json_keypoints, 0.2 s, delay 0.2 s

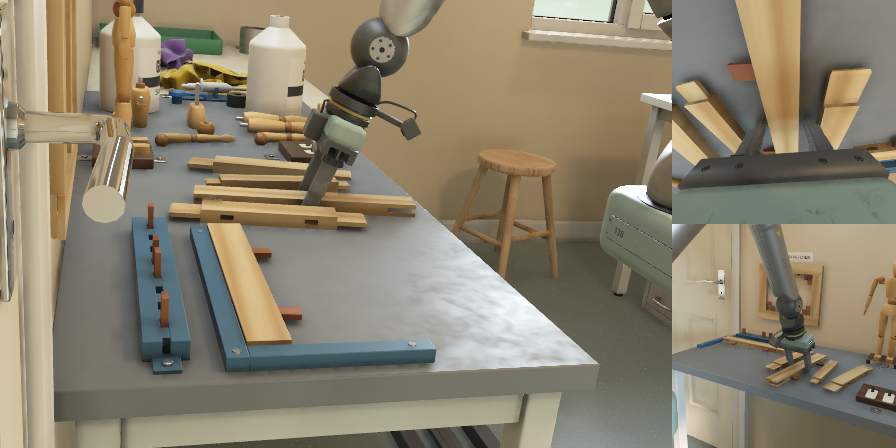R 530 -182 796, 34 -5 -94, 13 99 0, 54. Camera 799 856 1121, -27 -91 -32, -96 26 9
{"arm": {"points": [489.5, -176.5, 909.0, 525.6, -219.1, 796.4, 535.3, -145.2, 796.2]}}

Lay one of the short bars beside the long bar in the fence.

{"arm": {"points": [489.6, -176.4, 923.8, 525.7, -219.0, 811.2, 535.4, -145.2, 811.0]}}
